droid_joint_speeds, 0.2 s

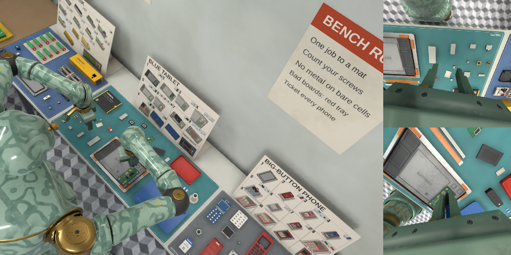R joints 87 24 -93 106 109 -103 -124, 430 -61 70, 0 0 -100, 86 -51 0, 11. L joints 84 52 -89 122 110 -104 93, 406 210 85, 0 0 -100, 18 98 0, 43. Torso joints 296. Base. Camera 58 -499 1282, 48 27 -84, 68 -72 15

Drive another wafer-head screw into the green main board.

[0.19, -0.02, -0.23, 0.01, 0.01, 0.25, 2.11, 1.00, 0.00, 0.00, 0.00, 0.00, 0.00, 0.00, 0.00, 0.61, 0.000, 0.000, 0.000, 0.00]
